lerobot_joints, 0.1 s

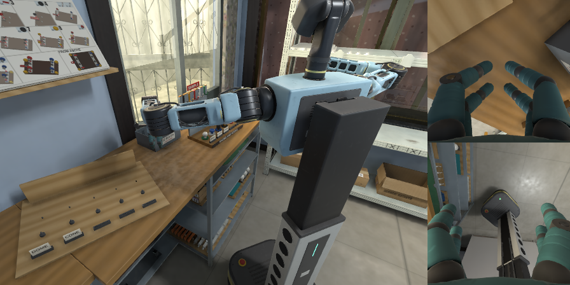R joints 122 84 -110 132 -80 96 1, 348 -301 271, 0 0 -100, -68 -73 0, 112, tips 19 -66 131, 19 66 131, -19 66 131, -19 -66 131. L joints 58 73 -65 78 -98 82 -9, 469 496 116, -1 0 -100, 98 -22 -1, 16, tips 19 16 131, 19 -16 131, -19 -15 131, -19 16 131. Torso joints 824. Base. Camera -474 548 676, 80 -31 -52, -36 -93 0
{"right_j1.pos": 121.6, "right_j2.pos": 84.2, "right_j3.pos": -109.9, "right_j4.pos": 132.1, "right_j5.pos": -79.9, "right_j6.pos": 96.4, "right_j7.pos": 1.1, "right_grip.pos": 100, "right_thumb_x.pos": 18.6, "right_thumb_y.pos": -65.9, "right_thumb_z.pos": 131.1, "right_index_x.pos": 18.6, "right_index_y.pos": 65.8, "right_index_z.pos": 131.2, "right_middle_x.pos": -18.6, "right_middle_y.pos": 65.7, "right_middle_z.pos": 131.2, "right_ring_x.pos": -18.6, "right_ring_y.pos": -65.8, "right_ring_z.pos": 131.2, "left_j1.pos": 57.6, "left_j2.pos": 72.7, "left_j3.pos": -65.5, "left_j4.pos": 78.3, "left_j5.pos": -97.5, "left_j6.pos": 81.8, "left_j7.pos": -8.6, "left_grip.pos": 14, "left_thumb_x.pos": 18.7, "left_thumb_y.pos": 15.8, "left_thumb_z.pos": 131.2, "left_index_x.pos": 18.6, "left_index_y.pos": -16.1, "left_index_z.pos": 131.3, "left_middle_x.pos": -18.6, "left_middle_y.pos": -15.4, "left_middle_z.pos": 130.9, "left_ring_x.pos": -18.6, "left_ring_y.pos": 15.7, "left_ring_z.pos": 131.0, "t1.pos": 824.4, "forward.pos": 0.0, "left.pos": 0.0, "turn_left.pos": 0.0}

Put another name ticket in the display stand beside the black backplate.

{"right_j1.pos": 121.7, "right_j2.pos": 84.6, "right_j3.pos": -109.9, "right_j4.pos": 132.4, "right_j5.pos": -79.9, "right_j6.pos": 96.5, "right_j7.pos": 1.1, "right_grip.pos": 100, "right_thumb_x.pos": 18.6, "right_thumb_y.pos": -65.8, "right_thumb_z.pos": 131.2, "right_index_x.pos": 18.6, "right_index_y.pos": 65.7, "right_index_z.pos": 131.2, "right_middle_x.pos": -18.6, "right_middle_y.pos": 65.7, "right_middle_z.pos": 131.2, "right_ring_x.pos": -18.6, "right_ring_y.pos": -65.7, "right_ring_z.pos": 131.2, "left_j1.pos": 57.5, "left_j2.pos": 73.1, "left_j3.pos": -65.4, "left_j4.pos": 78.8, "left_j5.pos": -97.4, "left_j6.pos": 81.8, "left_j7.pos": -8.4, "left_grip.pos": 14, "left_thumb_x.pos": 18.7, "left_thumb_y.pos": 15.9, "left_thumb_z.pos": 131.1, "left_index_x.pos": 18.6, "left_index_y.pos": -16.0, "left_index_z.pos": 131.3, "left_middle_x.pos": -18.6, "left_middle_y.pos": -15.4, "left_middle_z.pos": 131.0, "left_ring_x.pos": -18.6, "left_ring_y.pos": 15.9, "left_ring_z.pos": 131.1, "t1.pos": 824.4, "forward.pos": -9.2, "left.pos": 56.3, "turn_left.pos": 5.1}
